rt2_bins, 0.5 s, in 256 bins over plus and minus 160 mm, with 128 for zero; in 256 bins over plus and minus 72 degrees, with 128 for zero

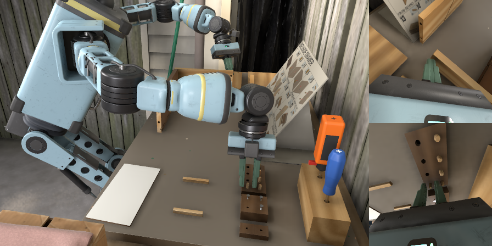R 445 -678 58, -9 -24 -97, 92 -39 1, 20. L 607 -88 137, 7 -60 -80, -99 -11 0, 0. Base. Camera 154 -1257 551, 19 87 -46, 98 -22 0

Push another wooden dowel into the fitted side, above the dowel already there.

0 128 128 128 128 128 128 255 128 128 128 128 128 128 255 128 128 128
